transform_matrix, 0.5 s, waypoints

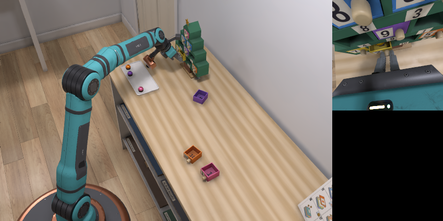R 927 206 89, 58 -18 -79, -30 -95 -1, 12. Base. Camera -168 -968 1322, 45 54 -71, 75 -67 -3
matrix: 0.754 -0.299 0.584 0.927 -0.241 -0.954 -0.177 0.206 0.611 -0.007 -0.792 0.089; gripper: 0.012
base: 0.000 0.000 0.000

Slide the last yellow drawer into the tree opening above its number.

matrix: 0.719 -0.298 0.628 0.944 -0.229 -0.955 -0.191 0.201 0.656 -0.006 -0.755 0.088; gripper: 0.000
